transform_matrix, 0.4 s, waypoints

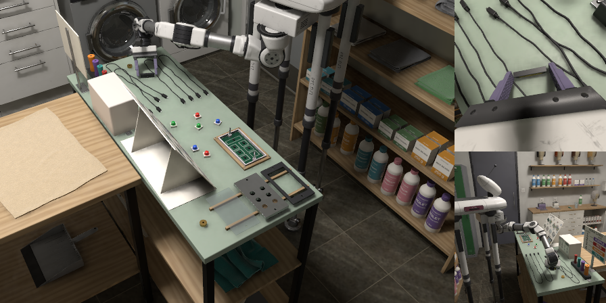R 441 -540 20, 43 47 -77, 73 -68 -1, 72. Base. Camera 1744 911 1287, -59 -44 -68, -61 79 2
matrix: 0.525 0.732 0.435 0.441 0.558 -0.682 0.473 -0.540 0.643 -0.006 -0.766 0.020; gripper: 0.072
base: 0.000 0.000 0.000

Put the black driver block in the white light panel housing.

matrix: 0.536 0.723 0.435 0.441 0.555 -0.690 0.464 -0.540 0.637 -0.007 -0.771 0.023; gripper: 0.054
